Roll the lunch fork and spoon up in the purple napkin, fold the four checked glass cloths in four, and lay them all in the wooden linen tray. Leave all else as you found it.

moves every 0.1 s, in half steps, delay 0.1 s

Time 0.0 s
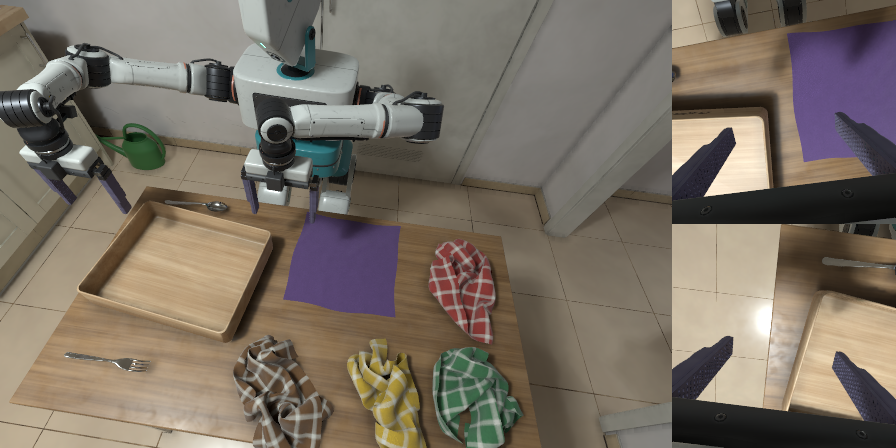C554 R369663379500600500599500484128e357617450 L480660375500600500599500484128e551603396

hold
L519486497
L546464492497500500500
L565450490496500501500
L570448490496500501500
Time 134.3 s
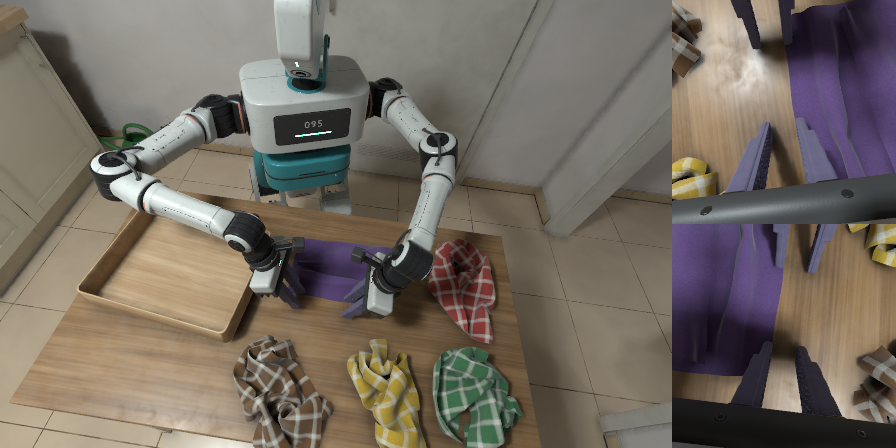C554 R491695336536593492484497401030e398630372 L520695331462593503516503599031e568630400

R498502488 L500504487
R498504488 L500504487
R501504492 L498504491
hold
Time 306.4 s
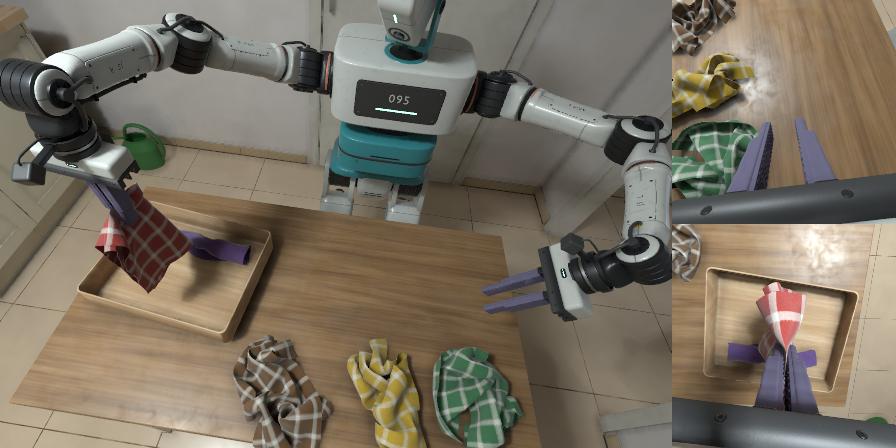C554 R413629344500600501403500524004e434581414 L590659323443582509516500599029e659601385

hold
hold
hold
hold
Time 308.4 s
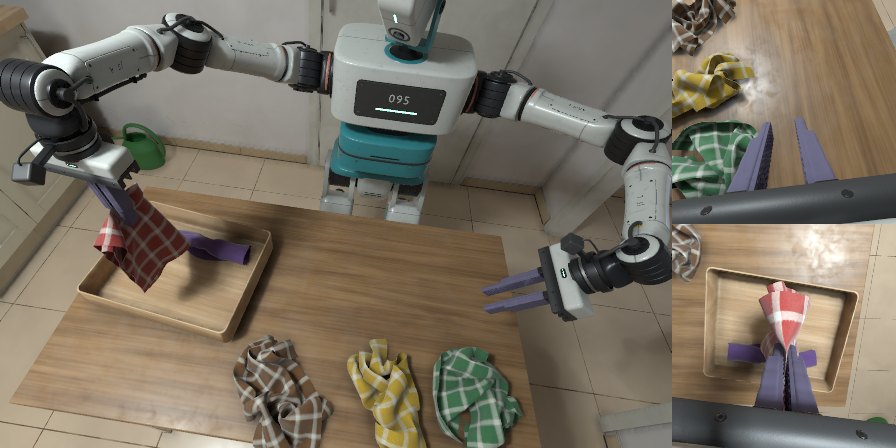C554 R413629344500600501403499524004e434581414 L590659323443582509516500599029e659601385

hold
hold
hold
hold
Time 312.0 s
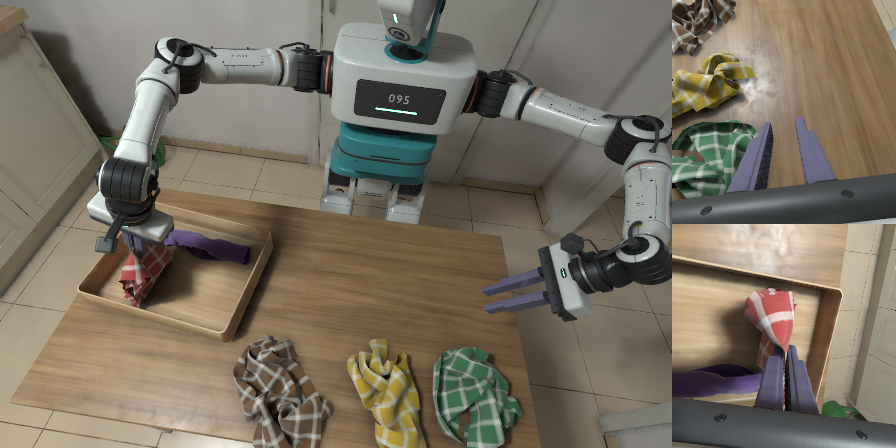C554 R406661345466594509409465523004e428592414 L590659323443582509516500599029e659601385

R523518493502500509500
R525520492502500509500
R526522494501500507500
R526520494501500507500
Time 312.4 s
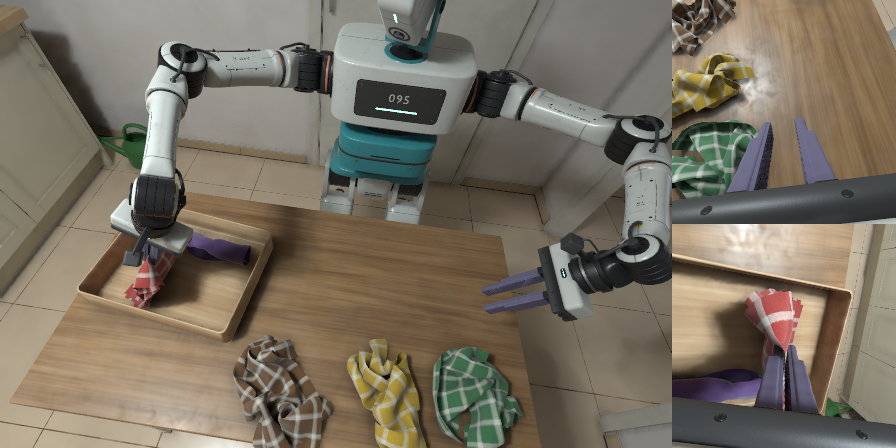C554 R412666344459591511412458522004e431593410 L590659323443582509516500599029e659601385

R523520493502500509500e510516481
R523520493504500507500e512518480
R525520495504500507500
R526520494501500507500
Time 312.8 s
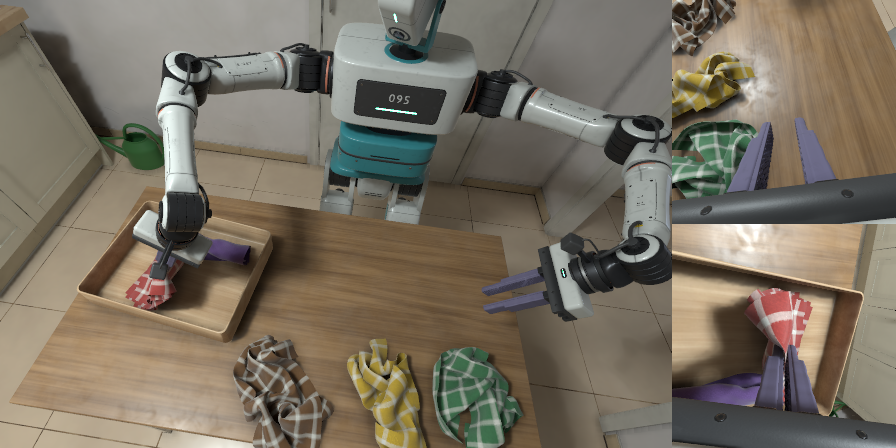C554 R417670343454588513415453521004e434596406 L590659323443582509516500599029e659601385

R526520494501500507500
R523520493502500509500
R523520493502500509500
R523522493502500509500
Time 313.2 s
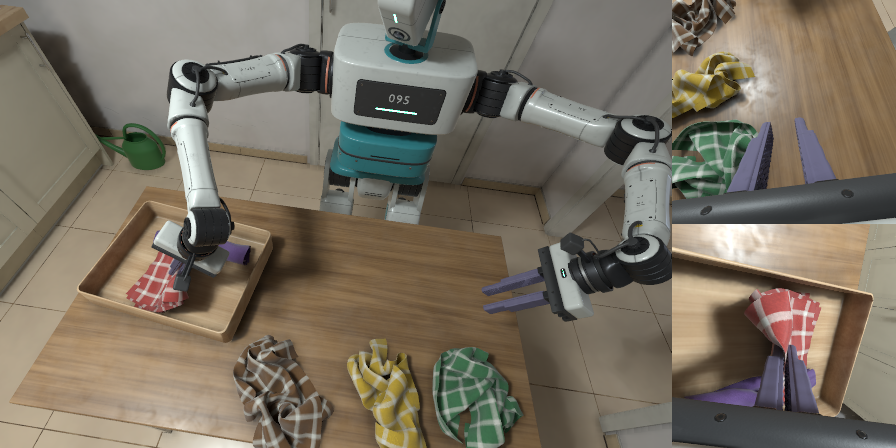C554 R423675341449585514418447521004e438598401 L590659323443582509516500599029e659601385

R522522495502500509500
R522522495502500509500
R522524495502500509500
R522524495502500509500
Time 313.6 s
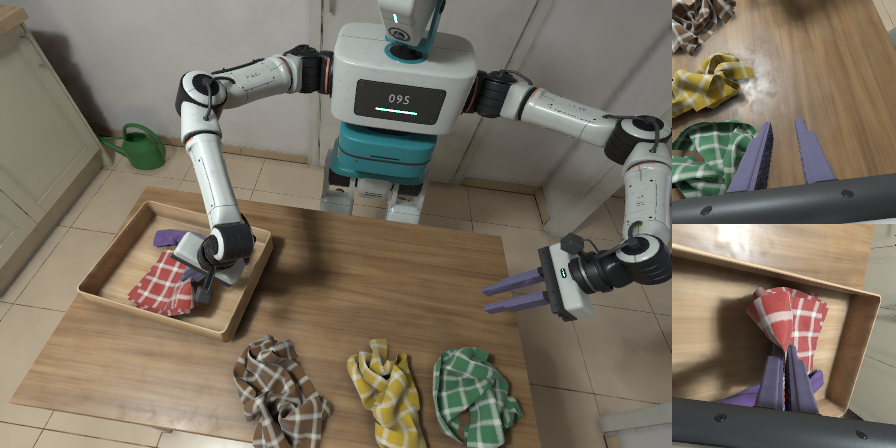C554 R428680340443581515422441520004e443601396 L590659323443582509516500599029e659601385

R522522495502498509500
R523522493502498509500
R522522495502500509500
R522522495502500509500
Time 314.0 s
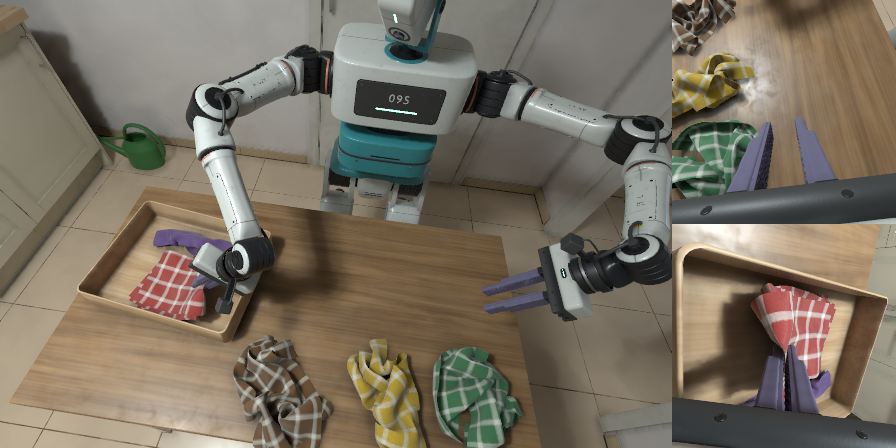C554 R433685339438577516425436518004e449604391 L590659323443582509516500599029e659601385

R522524495502500509500
R522524495501500510500
R519524494502500509500
R510514497502500506500
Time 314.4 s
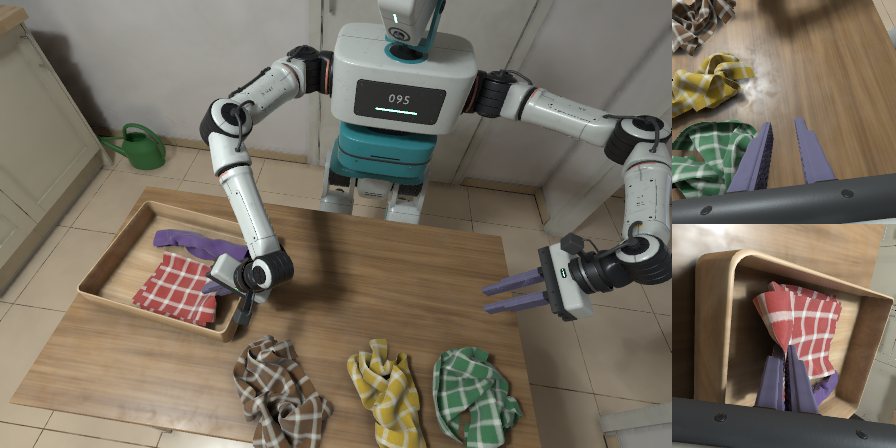C554 R437689338433573517430431518004e454608388 L590659323443582509516500599029e659601385

hold
hold
hold
hold
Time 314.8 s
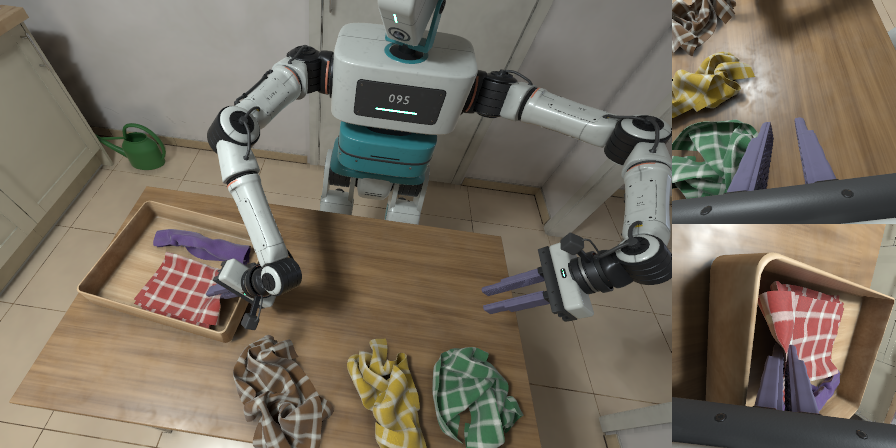C554 R438691337432571518431429517004e457610387 L590659323443582509516500599029e659601385

R502500499500500500512
hold
R501500502
hold
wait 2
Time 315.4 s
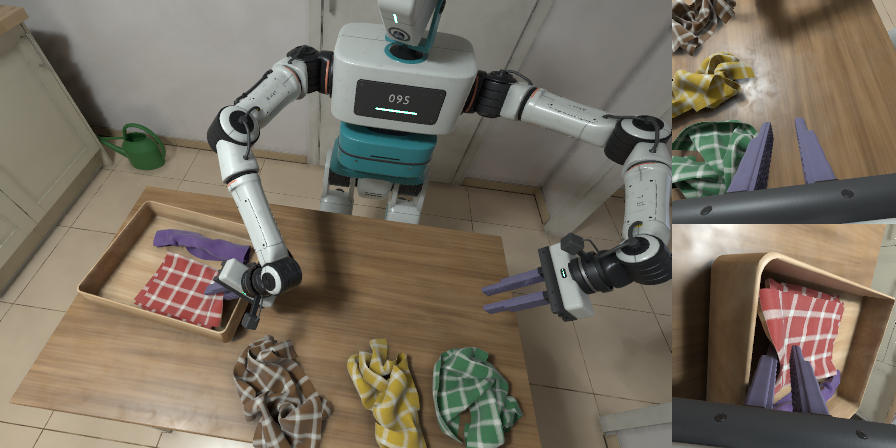C554 R438691337432571518431429517016e457610387 L590659323443582509516500599029e660601385

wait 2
R502498499
R510490497
R519480494
R523474493
R526474494
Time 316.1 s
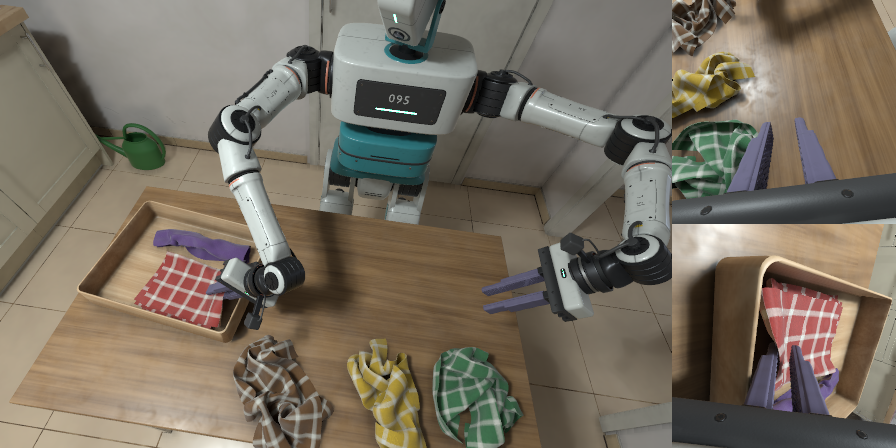C554 R441688337432571518431429517016e459608386 L590659323443582509516500599029e660601385

R526474494
R528472492
R529468491
R532468491500498500504 L500500503500500500503
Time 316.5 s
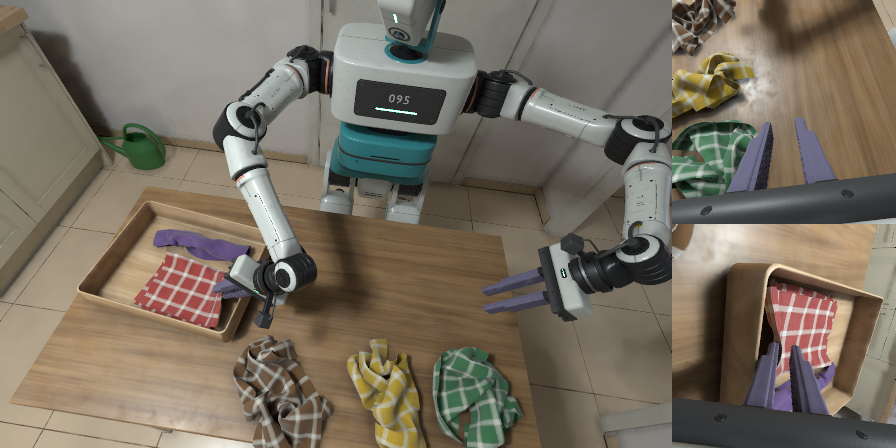C554 R447682335432571518431429517016e463606385 L590659323443582509516500599029e659601385

R536464496502492490500 L496496511502502506500
R540462498503484479508 L494490518503504513504
R541460499503480476500 L494488524505506515500
R544464499505480475503 L492488525505506515500
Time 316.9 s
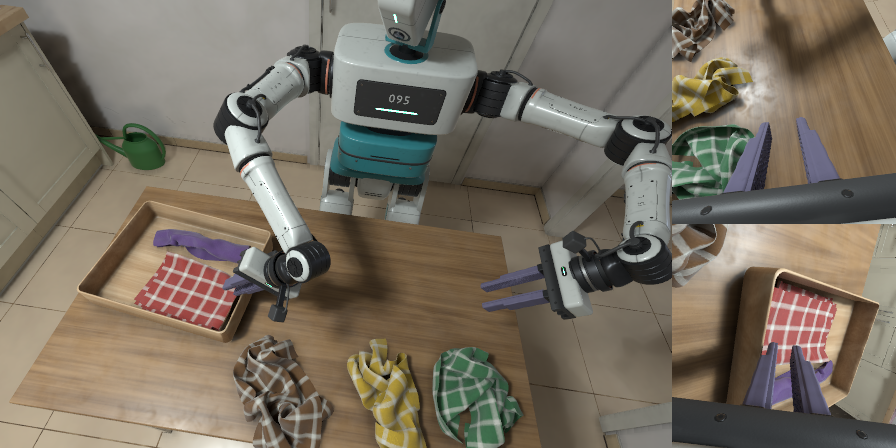C554 R456674334438577513423436510024e460599387 L589658325439578511518500598033e662603386

R544470499506480476500 L492488525505506515500
R545478501505480478503 L494488524503504516504
R545484501505478478500 L494488524503504516500
R548488501506476479503 L494488524505506515500
